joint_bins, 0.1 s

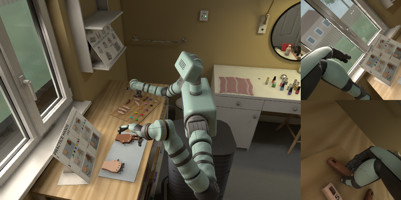R joints 26 39 14 67 34 -117 123, 435 -620 801, 0 0 -100, -27 -96 0, 14, tips 12 25 104, 18 50 106, 4 52 105. L joints -3 83 61 123 131 -90 37, 355 363 1250, 38 -18 -91, -82 38 -42, 81, tips 13 10 103, 18 -89 104, 3 -90 105. Torso joints 253. Base. Camera 220 1045 1930, 5 -82 -58, -100 -5 -3

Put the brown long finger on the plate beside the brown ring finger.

128 128 132 133 130 121 128 1 128 128 128 128 128 128 128 128 128 128 128 128 128 128 128 128 255 128 128 128 128 128 128 128 128 128 128 128 128 128
